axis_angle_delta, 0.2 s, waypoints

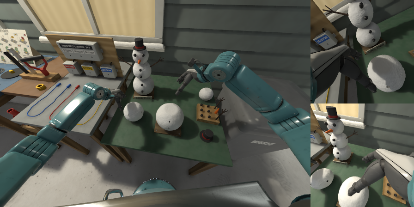R 535 -163 318, 7 55 -83, 94 -33 -13, 96, tips 15 -12 123, 21 106 124, 4 106 125. L 607 160 147, -7 -27 -96, -100 6 5, 96, tips 15 12 123, 22 -106 124, 4 -106 125. Base. Head -6 50. Camera 146 -8 657, 64 -6 -76, -10 -100 0

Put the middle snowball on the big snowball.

right position: 1.4 3.9 -3.4; rotation: -0.69 -0.33 0.65 3.8; index: 0.0 0.0 0.0
left position: -0.1 0.7 -1.4; rotation: -0.33 -0.27 -0.90 6.6; thumb: 0.0 0.0 0.0; index: 0.0 -0.1 0.0; middle: 0.0 0.0 0.0
base: 0.0 0.0 0.0
